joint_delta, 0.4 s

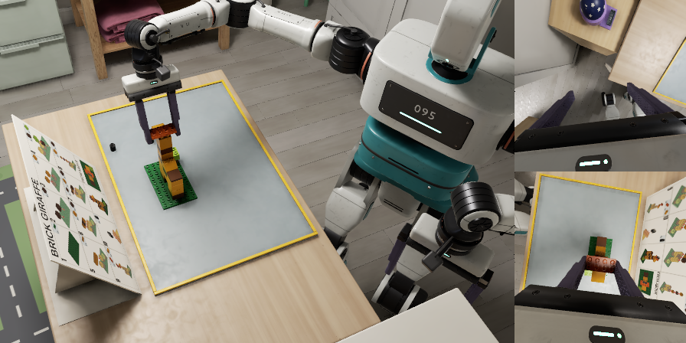R joints 90 85 -79 79 -76 94 -65, 422 -531 181, 14 27 -95, 88 -48 -1, 63. L joints 112 36 -90 89 -72 104 -125, 475 180 284, 0 0 -100, 0 -100 0, 128. Torso joints 322. Base. Camera 1082 162 1193, -54 -33 -77, -58 81 6

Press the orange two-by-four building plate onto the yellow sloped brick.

R501499502500500503501489 L500500500501500499500500 B500500500
